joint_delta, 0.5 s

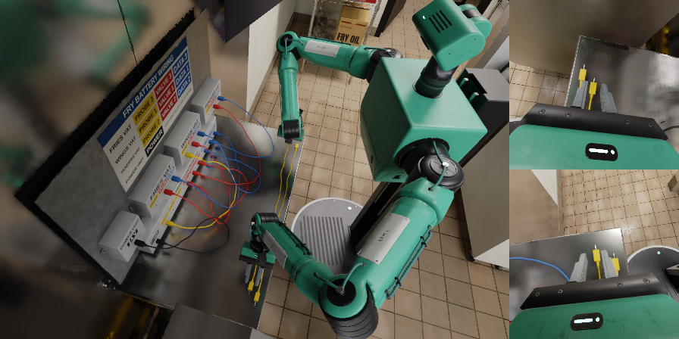R joints 79 38 -119 124 -109 103 17, 354 -273 55, -14 -60 -79, -97 23 0, 28. L joints 85 51 -121 110 51 -90 147, 518 396 54, 15 59 -80, 97 -24 0, 25. Torso joints 640. Base. Camera 558 693 1043, -3 -61 -79, -100 -2 5

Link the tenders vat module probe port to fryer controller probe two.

R463493484463468473508500 L439487525460467515501500 T499 B500500500
